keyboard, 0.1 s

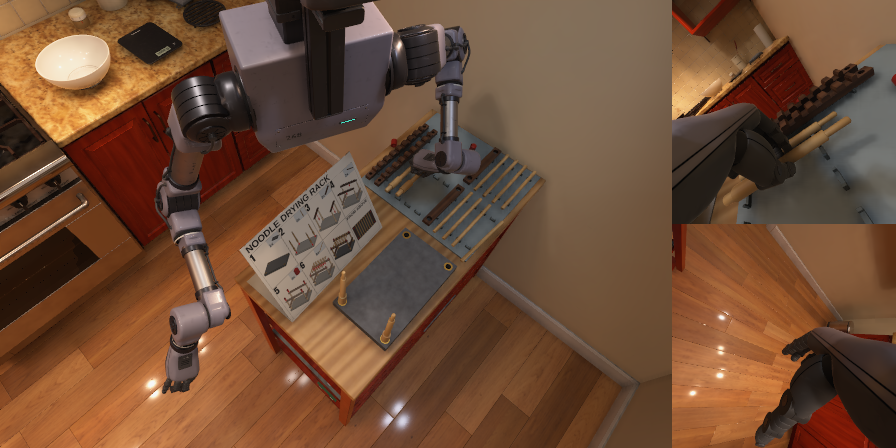R -410 1158 259, -57 79 21, 25 41 -88, 96, tips 15 -12 123, 26 105 124, 5 106 125, -16 106 122, -40 102 103. L 291 1149 882, -10 99 10, 72 14 -68, 10, tips 15 -34 124, 21 -59 125, 5 -59 125, -11 -40 60, -27 -38 55. Base. Camera 1204, 0 86 51, 100 0 0

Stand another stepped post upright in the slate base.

L> d1 r3 s5 i1 q2 x10
